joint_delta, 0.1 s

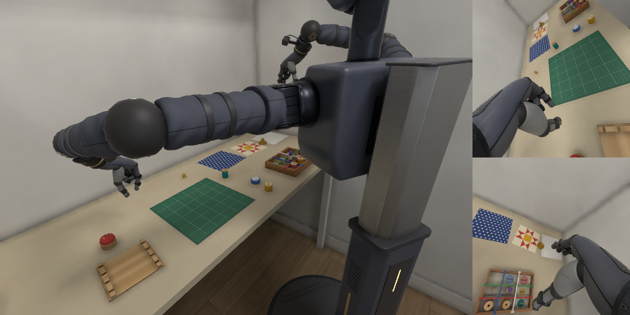R joints 113 32 -83 110 -100 89 -111, 501 -59 402, 0 0 -100, 99 15 0, 96, tips 15 -12 123, 21 106 124, 4 106 125, -13 107 122, -28 104 102. L joints 76 115 -93 83 136 -71 -90, 257 630 173, 0 0 -100, -70 71 0, 11, tips 15 -28 125, 15 -66 125, 6 -43 74, -10 -40 66, -21 -39 60. Torso joints 713. Base. Camera -426 489 542, 87 -27 -42, -32 -95 -6

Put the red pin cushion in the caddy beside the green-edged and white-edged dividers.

R500499500499500500500500t500500500 L504490484470508500488506t500508500i500492500m500500500r500500500l500500499 B500500500
